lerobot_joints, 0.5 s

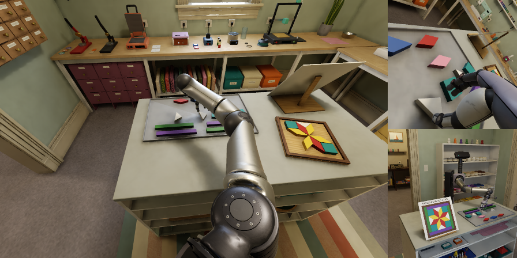R joints 69 66 119 61 42 108 -72, 451 -557 58, 0 0 -100, -53 -85 0, 42, tips 13 12 105, 20 66 105, 5 67 105, -8 34 55. Torso joints 782. Base. Head -50 47. Camera 102 -64 554, 44 -52 -73, -77 -64 0
{"j1.pos": 69.2, "j2.pos": 65.6, "j3.pos": 119.0, "j4.pos": 61.3, "j5.pos": 42.5, "j6.pos": 108.5, "j7.pos": -72.1, "grip.pos": 52, "thumb_x.pos": 12.7, "thumb_y.pos": 11.7, "thumb_z.pos": 104.6, "index_x.pos": 20.2, "index_y.pos": 66.5, "index_z.pos": 105.3, "middle_x.pos": 5.0, "middle_y.pos": 66.8, "middle_z.pos": 105.4, "ring_x.pos": -8.1, "ring_y.pos": 33.8, "ring_z.pos": 55.1, "t1.pos": 781.9, "forward.pos": 0.0, "left.pos": 0.0, "turn_left.pos": 0.0, "pan.pos": -50.1, "tilt.pos": 47.0}

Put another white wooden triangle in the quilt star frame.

{"j1.pos": 68.8, "j2.pos": 65.9, "j3.pos": 118.9, "j4.pos": 61.7, "j5.pos": 42.8, "j6.pos": 108.3, "j7.pos": -71.9, "grip.pos": 53, "thumb_x.pos": 12.0, "thumb_y.pos": 11.0, "thumb_z.pos": 104.6, "index_x.pos": 20.2, "index_y.pos": 66.1, "index_z.pos": 105.3, "middle_x.pos": 5.1, "middle_y.pos": 66.1, "middle_z.pos": 105.4, "ring_x.pos": -8.1, "ring_y.pos": 33.7, "ring_z.pos": 55.0, "t1.pos": 781.9, "forward.pos": 0.1, "left.pos": 0.1, "turn_left.pos": 0.0, "pan.pos": -50.1, "tilt.pos": 47.0}
